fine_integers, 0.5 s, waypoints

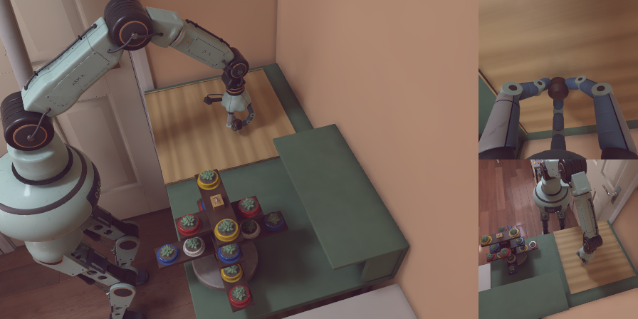R 541 180 50, 1 1 -100, 53 85 1, 25, tips 0 -21 144, 18 11 145, -17 10 144. Base. Camera 473 -900 1130, 4 65 -76, 99 -11 -4
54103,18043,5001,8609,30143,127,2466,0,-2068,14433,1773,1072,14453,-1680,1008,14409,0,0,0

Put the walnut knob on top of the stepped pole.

53278,10406,13156,6099,30808,157,995,0,431,13005,-1379,-745,12103,1325,-792,12204,-1,0,0
